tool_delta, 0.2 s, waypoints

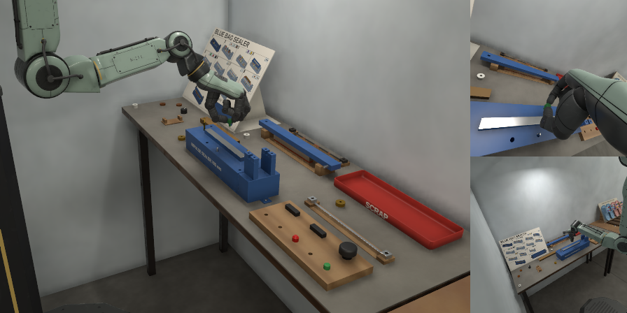R -3 535 1321, 10 100 -1, 100 -10 -2, 2, tips 23 40 128, 25 68 131, 8 54 76, -14 51 68. Base. Camera 671, 1 43 90, 100 -2 0

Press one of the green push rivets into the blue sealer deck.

R549480503500501499498t501504499i501496498m500499501r500499501
